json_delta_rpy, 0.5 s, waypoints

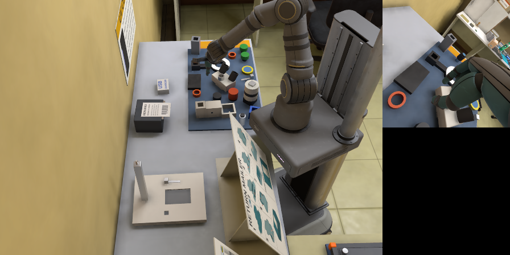R 201 -386 132, 10 -4 -99, -46 -89 -1, 17, tips 13 19 105, 13 60 105, 5 36 62. Base. Camera 792 702 1225, -27 -59 -76, -89 45 -3

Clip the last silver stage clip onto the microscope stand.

{"arm": {"position": {"x": -109.3, "y": 9.2, "z": 3.4}, "rotation": {"roll": 1.1, "pitch": 3.0, "yaw": -36.2}, "thumb": {"thumb_x": 0.2, "thumb_y": 0.8, "thumb_z": 0.0}, "index": {"index_x": 0.0, "index_y": 0.1, "index_z": 0.0}, "middle": {"middle_x": 0.0, "middle_y": 0.0, "middle_z": 0.1}}, "base": {"forward": -0.1, "left": 0.0, "turn_left": 0.0}}
